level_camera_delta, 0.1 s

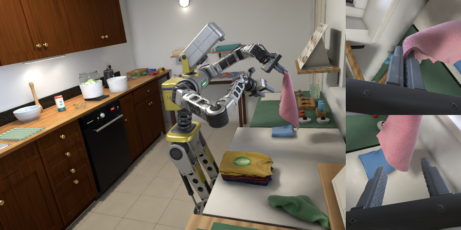R 452 385 1345, 77 49 41, 63 -47 -63, 50. L 582 309 1444, 74 67 -7, -67 74 -7, 3. Base. Camera 1501, -4 31 95, 99 14 0

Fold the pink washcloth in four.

L500500500500500500497
